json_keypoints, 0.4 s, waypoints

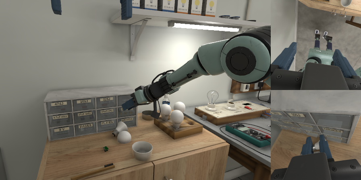R 677 -7 137, 67 49 -56, 47 -86 -20, 20. L 323 167 442, 0 0 -100, 0 -100 0, 94. Camera 46 206 380, 90 -36 -25, -36 -93 1
{"right": {"points": [597.1, -66.1, 204.5, 667.6, 9.9, 140.9, 686.3, -24.4, 133.1]}, "left": {"points": [322.6, 166.6, 561.9, 322.9, 109.5, 442.0, 322.9, 223.5, 441.9]}}

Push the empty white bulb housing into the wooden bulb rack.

{"right": {"points": [605.2, -86.5, 171.3, 674.1, 0.3, 121.2, 687.0, -31.1, 100.4]}, "left": {"points": [322.6, 166.7, 561.9, 322.9, 109.6, 442.0, 322.9, 223.6, 441.9]}}
